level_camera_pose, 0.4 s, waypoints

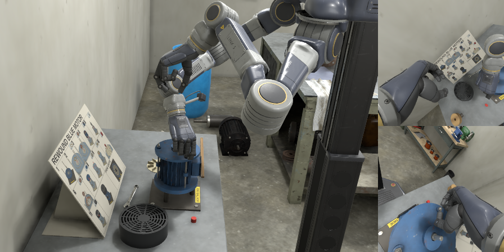R 28 707 1255, 0 100 -1, 40 0 -92, 8, tips 17 31 106, 18 64 108, 6 43 74, -10 41 66, -22 39 60. L -19 427 1144, -2 100 -1, 98 2 -19, 26, tips 15 -27 124, 24 -67 125, 7 -67 125, -10 -40 66, -21 -39 59. Base. Camera 898, 2 43 90, 100 -5 0
R507677564500600499540500408008t500500500i500500500m500500500r500500500l500500500 L495607536498600499598502481026t500500500i500500500m500500500r500500500l500500500 B500500500

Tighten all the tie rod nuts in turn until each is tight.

R507677564500600500539500408009t500500501 Li500500499
